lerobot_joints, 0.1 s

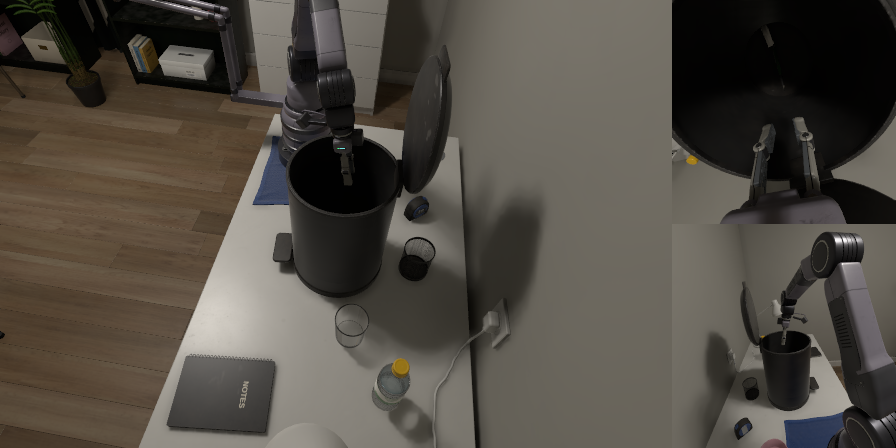R joints -19 23 97 11 57 104, 405 177 347, 0 18 -98, -100 1 0, 25. Camera 996 218 937, -60 -6 -79, -15 99 4
{"j1.pos": -19.3, "j2.pos": 23.4, "j3.pos": 97.0, "j4.pos": 11.4, "j5.pos": 56.5, "j6.pos": 104.0, "grip.pos": 27}

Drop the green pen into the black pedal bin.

{"j1.pos": -19.3, "j2.pos": 23.4, "j3.pos": 97.0, "j4.pos": 11.4, "j5.pos": 56.5, "j6.pos": 104.0, "grip.pos": 32}
